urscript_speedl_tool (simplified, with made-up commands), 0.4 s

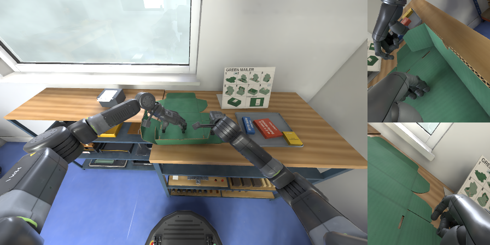R 142 483 426, 2 96 28, 7 -28 96, 37, tips 14 11 112, 15 82 113, 6 43 75, -10 41 66, -21 39 60. L -53 504 407, 2 100 6, -100 2 0, 89, tips 16 7 125, 21 -97 126, 4 -97 125, -12 -99 122, -28 -99 105. Base. Head 0 42. Camera 519, 0 73 68, 100 0 0

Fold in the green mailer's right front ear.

right: speedl(in_tool([0.115, -0.006, 0.005, 0.23, 0.00, -0.02]), a=5)
right: rq_move(159)
right: set_thumb([0.000, 0.000, 0.000])
right: set_index([0.000, 0.000, 0.000])
right: set_middle([0.000, 0.000, 0.000])
right: set_ring([0.000, 0.000, 0.000])
right: set_little([0.000, 0.000, 0.000])
left: speedl(in_tool([-0.001, 0.001, 0.001, 0.00, 0.00, 0.00]), a=5)
left: rq_move(58)
left: set_thumb([0.001, -0.006, -0.001])
left: set_index([-0.001, 0.003, 0.000])
left: set_middle([0.000, 0.000, 0.000])
left: set_ring([0.000, 0.000, 0.000])
left: set_little([0.000, 0.000, 0.000])
set_base([0.000, 0.000, 0.000])
set_head([0.00, 0.00])
